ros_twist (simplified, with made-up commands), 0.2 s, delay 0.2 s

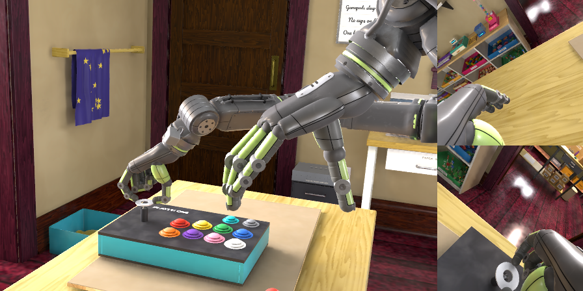R 680 -199 99, 0 1 -100, 98 -17 0, 19, tips 17 23 107, 17 70 108, 6 45 64, -10 42 58, -22 41 52. L 423 267 293, 0 0 -100, -100 0 0, 96, tips 15 12 123, 21 -106 124, 4 -106 125, -13 -107 122, -28 -104 102. Base. Camera 469 773 461, 6 -97 -23, -100 -8 5

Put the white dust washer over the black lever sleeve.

right_twist: {linear: {x: 0.000, y: 0.000, z: 0.000}, angular: {x: 0.00, y: 0.00, z: 0.00}}
right_gripper: {position: 0.004}
right_thumb: {thumb_x: 0.000, thumb_y: 0.000, thumb_z: 0.000}
right_index: {index_x: 0.000, index_y: 0.000, index_z: 0.000}
right_middle: {middle_x: 0.000, middle_y: 0.000, middle_z: 0.000}
right_ring: {ring_x: 0.000, ring_y: 0.000, ring_z: 0.000}
right_little: {little_x: 0.000, little_y: 0.000, little_z: 0.000}
left_twist: {linear: {x: 0.000, y: 0.000, z: 0.000}, angular: {x: 0.00, y: 0.00, z: 0.00}}
left_gripper: {position: 0.096}
left_thumb: {thumb_x: 0.000, thumb_y: 0.000, thumb_z: 0.000}
left_index: {index_x: 0.000, index_y: 0.000, index_z: 0.000}
left_middle: {middle_x: 0.000, middle_y: 0.000, middle_z: 0.000}
left_ring: {ring_x: 0.000, ring_y: 0.000, ring_z: 0.000}
left_little: {little_x: 0.000, little_y: 0.000, little_z: 0.000}
cmd_vel: {linear: {x: 0.000, y: 0.000}, angular: {z: 0.00}}
